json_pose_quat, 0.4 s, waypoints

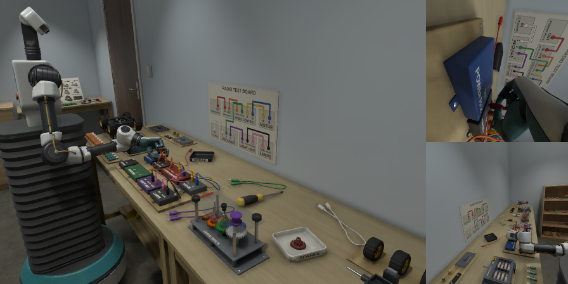R 408 -481 50, 8 -85 -53, 100 4 8, 0, tips 15 37 106, 18 57 109, 6 45 62, -10 43 56, -22 42 51. Base. Camera -110 -1652 533, 54 78 -31, 82 -57 -3
{"arm": {"position": [0.408, -0.481, 0.050], "rotation": [0.374, 0.619, 0.617, -0.310], "gripper": 0.000, "thumb": [0.015, 0.037, 0.106], "index": [0.018, 0.057, 0.109], "middle": [0.006, 0.045, 0.062], "ring": [-0.010, 0.043, 0.056], "little": [-0.022, 0.042, 0.051]}, "base": [0.000, 0.000, 0.000]}

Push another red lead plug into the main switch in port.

{"arm": {"position": [0.405, -0.483, 0.038], "rotation": [0.368, 0.620, 0.619, -0.311], "thumb": [0.021, 0.059, 0.090], "index": [0.024, 0.034, 0.089], "ring": [-0.010, 0.044, 0.055]}}
